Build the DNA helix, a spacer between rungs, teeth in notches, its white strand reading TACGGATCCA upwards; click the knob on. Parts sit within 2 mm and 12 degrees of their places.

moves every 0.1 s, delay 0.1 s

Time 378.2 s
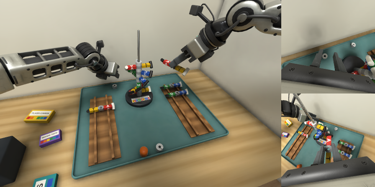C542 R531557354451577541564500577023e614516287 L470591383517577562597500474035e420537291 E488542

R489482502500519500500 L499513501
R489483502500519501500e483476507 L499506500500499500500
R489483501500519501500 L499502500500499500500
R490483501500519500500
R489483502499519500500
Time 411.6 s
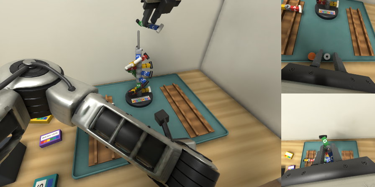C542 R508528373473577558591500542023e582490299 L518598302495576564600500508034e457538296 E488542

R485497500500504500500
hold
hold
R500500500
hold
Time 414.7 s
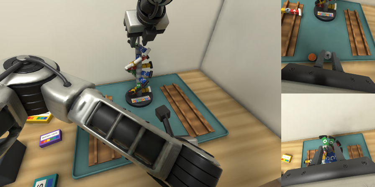C542 R501545365478577560594500535034e576489300 L518594303497576564600500504022e456536296 E488542

R506485489500499500500 L497460522499516500500e466472499
R511483488500497500500 L496458527500517500500e462472496
R520486494500493500500 L496458530500518499500
R530491503500490500500 L496458531500518500500
R537500513500488500500 L495459532500518500500
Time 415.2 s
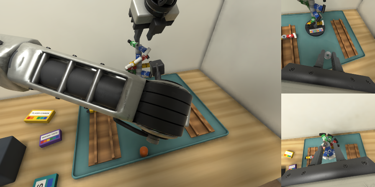C542 R506538361475577559592500539034e584488296 L517573315516577562597500476022e438522295 E488542

R540510519500486500500 L495460533500519500500
R535522522500485500500 L494462534500519500500
R527531523500485500500e519528504 L494462534501518500500
R517540522500485499500 L494463535501518500500
R510544520500486500500 L493464536501519500500
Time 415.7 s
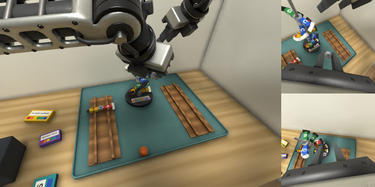C542 R524546370460577551579500561034e601503295 L514551333536577553583500444022e423517290 E488542

R505541516500487500500 L493466537500519500500
R503534512501490500500 L492467537500518500500
R502523507501494500500 L492469537501518500500
R503514505500497500500 L492472537501517500500
L492479535501515501500
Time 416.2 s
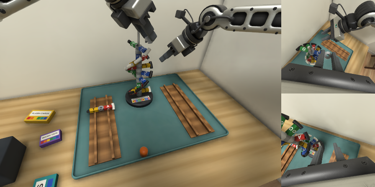C542 R528565378451576542565500576034e601515300 L510533353552577538560499420022e427516291 E488542

L493486532501512501500
R500500499 L494493524501507500500
L495498516
R500500500 L497501509
hold
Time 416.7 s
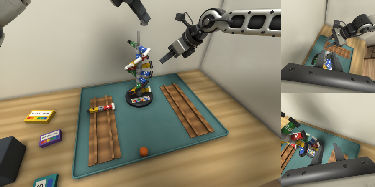C542 R528567379451577541564500577034e601516301 L507526367558577528544500410022e444513293 E488542

hold
L499500500
hold
hold
R497502496
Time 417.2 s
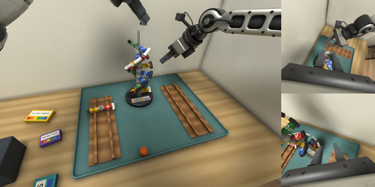C542 R528567379451577541564500577034e601516301 L507526368558577528544500410022e445513293 E488542

R494505491
R494509480
R495512469e511496489 L499500500
R495514459e515499486 L495500496
R494514454500499500500e518506485 L490501491
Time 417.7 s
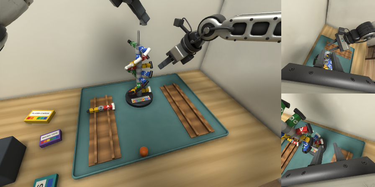C542 R526570370451577541564500577034e604515298 L506526368558577528544500410022e445513293 E488542

R488513453500498500500 L488503491
R480512456500496500500 L491505494
R469511462500493500500 L496505497
R460511469499490500500 L499506499
R454510476499488500500 L500507501
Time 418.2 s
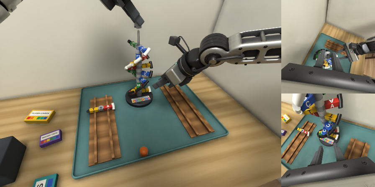C542 R517577347448576539559499580034e608516295 L502528364558577528544500410022e435515293 E488542

R451509483500488500500e464493526 L500509501
R450508489500488500500e459494526 L501513500
R449508493500488500500e458497524 L500517500
R449509496500488500500 L499520500
R449509499500488500500 L499519500
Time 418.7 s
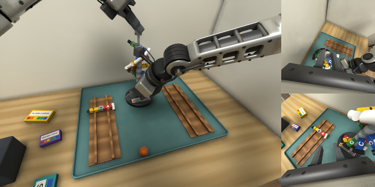C542 R487582338441577525538500593034e583515311 L502535364558577528544500410022e432520294 E488542

R450511503500488500500 L499516500
R453513505500489501500 L499511500
R461515506500491501500 L499507500
R471517507500493500500 L499505500
R484515506500496500500
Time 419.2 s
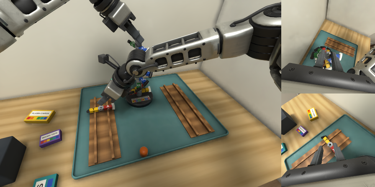C542 R464589340437577513520500598034e565523317 L502541364558576528544500410022e431524294 E488542

R494511504
R499506502
R500503501501500500500
hold
hold
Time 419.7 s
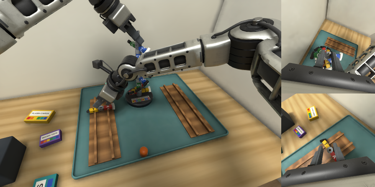C542 R460594341437577511516500599034e561528319 L502542364558576528544500410022e430524294 E488542

R500507501 L499500500500500500515
R501514501500501500500
R501516501 L495497498
R500512500 L491493494500501500500
R500509500 L484490489500503500500
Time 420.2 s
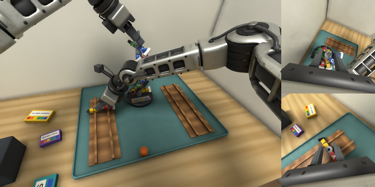C542 R460598342437577511517500599034e560530319 L501542364558576528544500410037e429524293 E488542

R500505500 L478489484500506501500
R500503500 L474492473500510501500
R500501500500500500466 L472497463499514501500
L472503456499517501500
L475506453499518500500
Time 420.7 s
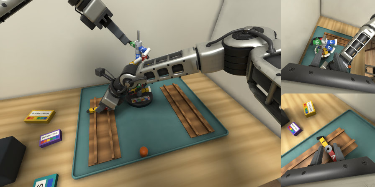C542 R460601342437577511517500599029e560532319 L489537352560577520531500405037e416525289 E488542

L477508451499518501500
R500499500 L478508450499518501500
R500494500e498493500 L480509450500518501500
R500487500500501500500 L481510450500518501500
R502475500500504500500 L483510449499518501500
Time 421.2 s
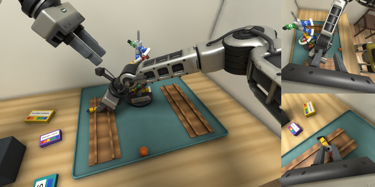C542 R460600342437577511517500598023e560531319 L477541326563578500499501400037e399532279 E488542

R506464501500508500500 L484510450499517501500
R510456501500511500500 L487508456499515500500
R515453502500513500500 L491507464499512500500
R518452503500514500500 L495505475499507500500
R520452504499515500500e515466486 L497504485499503501500
